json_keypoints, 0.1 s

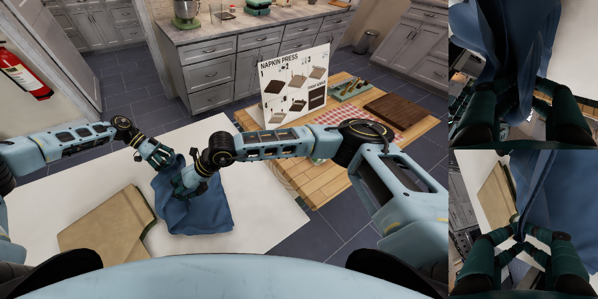R 292 136 153, -21 58 -78, 26 -74 -62, 0, tips 18 -10 129, 19 6 127, -19 5 128, -19 -5 128. L 424 207 100, -31 -73 -61, 93 -9 -37, 0, tips 18 8 128, 19 -8 129, -19 -10 130, -19 6 128. Base. Head 0 54. Camera 127 2 621, 58 0 -81, 0 -100 0
{"right": {"points": [317.6, 66.1, 247.0, 289.7, 143.7, 159.2, 295.0, 128.9, 146.8], "thumb": [18.4, -9.6, 129.4], "index": [18.6, 5.6, 127.1], "middle": [-18.6, 4.7, 127.9], "ring": [-18.6, -5.0, 127.7]}, "left": {"points": [461.6, 294.7, 173.4, 433.7, 206.3, 96.5, 415.2, 208.0, 103.9], "thumb": [18.2, 7.9, 127.7], "index": [18.6, -8.3, 128.9], "middle": [-18.6, -9.9, 129.7], "ring": [-18.6, 6.4, 128.1]}, "base": [0.0, 0.0, 0.000], "head": [0.000, 0.949]}

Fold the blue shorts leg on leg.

{"right": {"points": [326.5, 39.6, 233.3, 297.8, 118.5, 146.9, 303.0, 104.0, 134.2], "thumb": [18.6, 11.8, 117.2], "index": [18.6, -21.1, 109.1], "middle": [-18.6, -23.2, 108.6], "ring": [-18.6, 22.0, 109.2]}, "left": {"points": [469.1, 267.7, 173.3, 441.8, 187.2, 87.9, 423.4, 187.9, 95.6], "thumb": [18.5, -10.0, 118.2], "index": [18.6, 21.0, 109.0], "middle": [-18.6, 22.0, 108.1], "ring": [-18.6, -22.3, 108.0]}, "base": [0.0, 0.1, 0.000], "head": [-0.002, 0.948]}
